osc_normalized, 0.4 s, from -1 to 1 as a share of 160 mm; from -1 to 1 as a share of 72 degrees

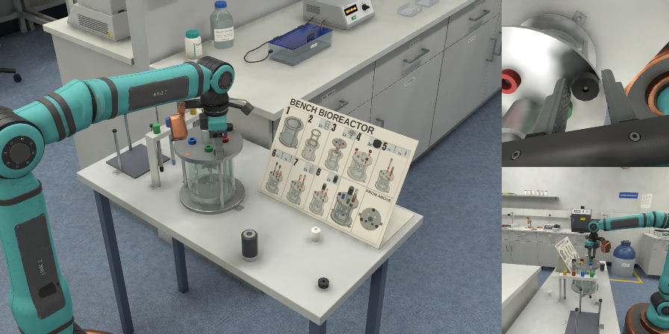R 602 143 201, 0 0 -100, -42 -91 0, 35. Camera -20 -1125 1072, 41 73 -55, 86 -51 -3

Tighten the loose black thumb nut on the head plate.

[0.000, 0.000, 0.000, 0.002, -0.001, 0.001, 1.00]
